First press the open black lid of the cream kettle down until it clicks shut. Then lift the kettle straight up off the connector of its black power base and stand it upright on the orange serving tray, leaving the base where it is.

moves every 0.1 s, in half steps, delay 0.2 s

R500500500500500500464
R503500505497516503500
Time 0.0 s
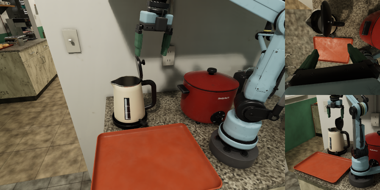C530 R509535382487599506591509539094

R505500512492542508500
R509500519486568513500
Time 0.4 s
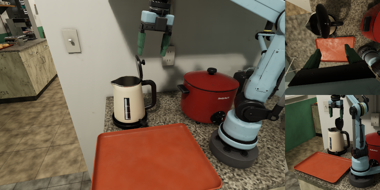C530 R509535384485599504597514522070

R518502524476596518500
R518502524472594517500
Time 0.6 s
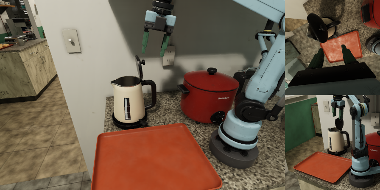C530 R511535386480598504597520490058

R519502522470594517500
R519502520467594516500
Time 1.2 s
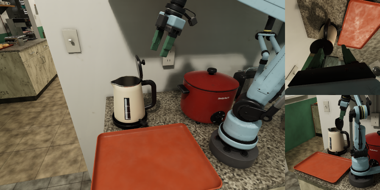C530 R517536393465594500539514409058

R519504520457588511500
R519506520454588510500
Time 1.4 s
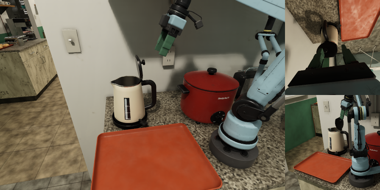C530 R519536395460592498508501400058

R521508520451588511500
R519508522447586510500
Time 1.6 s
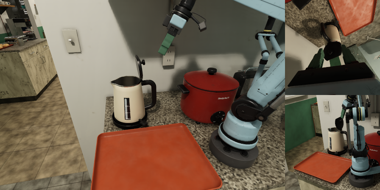C530 R521537397456590497478486404058

R517508521447584510500
R514510523446582508500
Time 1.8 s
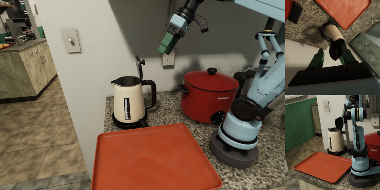C530 R522537398452588496457472414058

R512512522442580507500
R504516522440580508500
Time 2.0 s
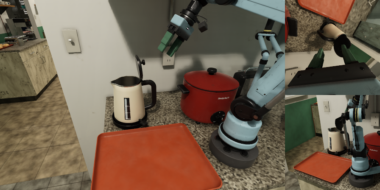C530 R524538401446584494432453444058

R493518519438578507500
R482520514436578505500
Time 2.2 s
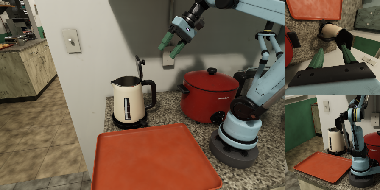C530 R525540404443582493422443475058

R475518508432576504500
R472516503432574506500
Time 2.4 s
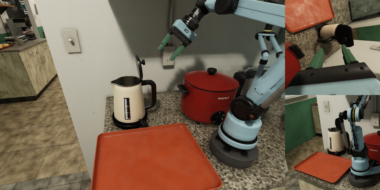C530 R525541405439579492421439501058

R469512500430574505500
R468510497426572504500
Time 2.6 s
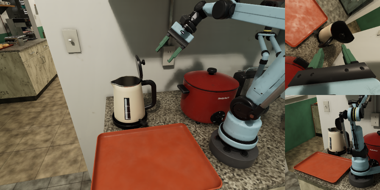C530 R522543406435575490429444543058

R468510495427568502500
R472508496433560502500
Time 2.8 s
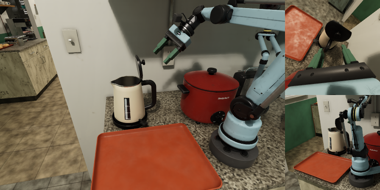C530 R518545406431571489445458572058

R476506497443550503500
R484502498460532501500
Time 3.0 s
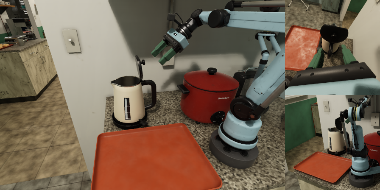C530 R516545405428569488460473587058

R492502498481514501500
hold
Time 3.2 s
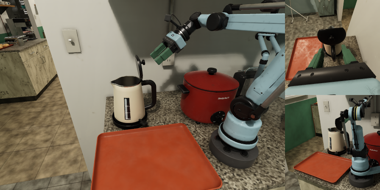C530 R513546405425565487480496598058

hold
R496500499
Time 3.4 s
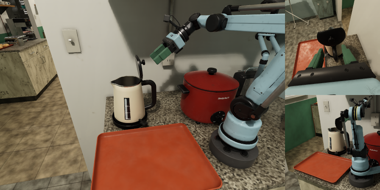C530 R512546405424564487483500599058

R474504497
R448508494
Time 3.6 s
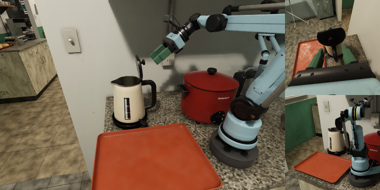C530 R512546405424564487483500599058

R430508491
R423510487500498500500
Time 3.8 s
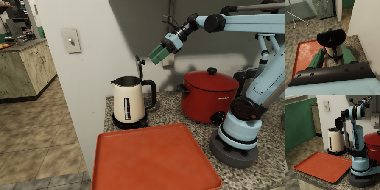C530 R509547404424564487483500598058

R423516487
R425524487
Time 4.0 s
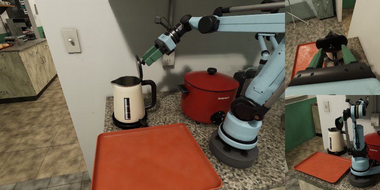C530 R502548403425564487482500598058

R431536487
R441548490
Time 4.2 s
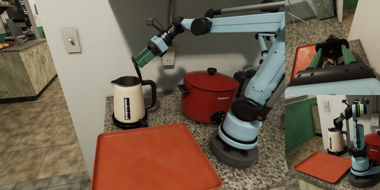C530 R496549402425564486482500598058

R455554491
R468552495
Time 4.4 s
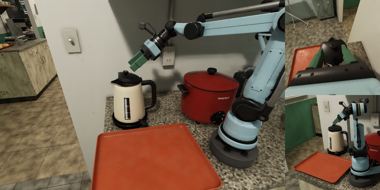C530 R488552401425564486482500598058

R482542497
R492528498
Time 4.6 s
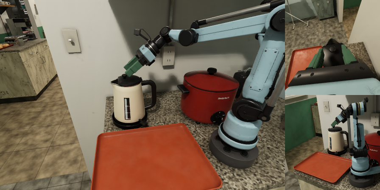C530 R483559400425564486482500598058

R498514499
hold
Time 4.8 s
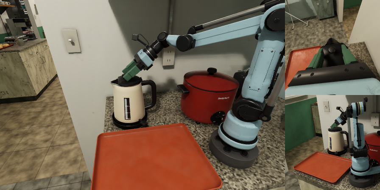C530 R481563400424564486482500598058

hold
R522494504499500496500
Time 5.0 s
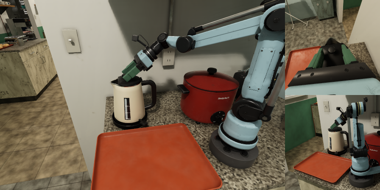C530 R481563400424563486482500598058

R546482507500500492500
R569478513500500492500
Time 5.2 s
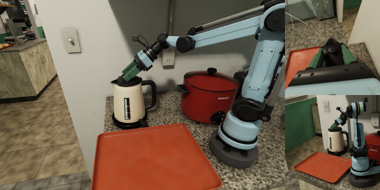C530 R481563400424563486482499598058

R583488515500500492500
R589502517500500492500
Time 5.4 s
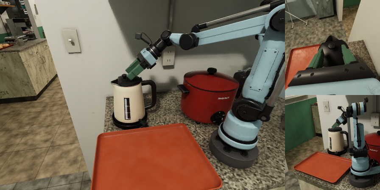C530 R486561400426566487482500598058

R589514515502500492500
R577524513502500492500
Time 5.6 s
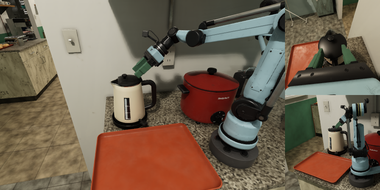C530 R495560402427568487482500598058

R561528511
R534520505499500496500
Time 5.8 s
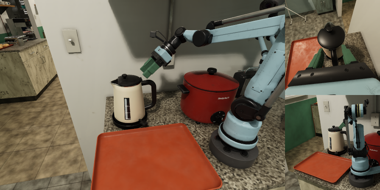C530 R504562404429569487482500598058

hold
hold
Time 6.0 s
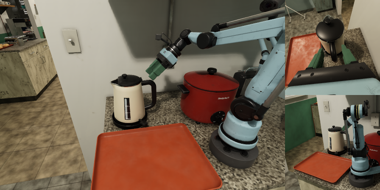C530 R509565405430570488482500598058

hold
R494526500501500496500
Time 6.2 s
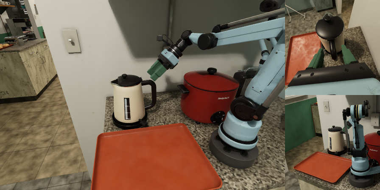C530 R510565405431571487482500598058

R486556498502500494500
R480576497502500492500
